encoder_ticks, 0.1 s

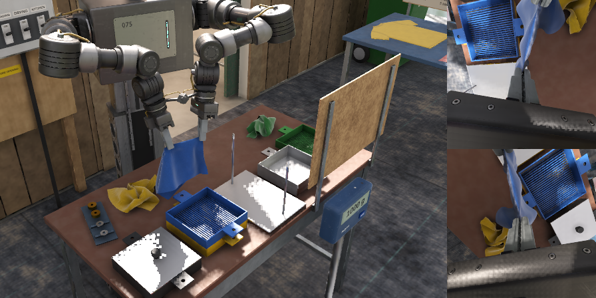R joints 102 15 -105 122 -66 -11 104, 457 -58 241, 20 19 -96, 98 -1 21, 2. L joints 100 16 -102 121 -69 -11 103, 458 55 241, 21 -19 -96, -98 0 -21, 2. Torso joints 828. Base. Camera 1640 -478 1049, -74 38 -55, 46 89 1
3206,2223,852,3435,1292,1924,3233,2,3183,2225,883,3430,1259,1917,3225,2,828,0,0,2048

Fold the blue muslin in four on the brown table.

3210,2216,853,3442,1288,1921,3247,0,3186,2229,884,3443,1258,1913,3233,0,827,10,0,2030
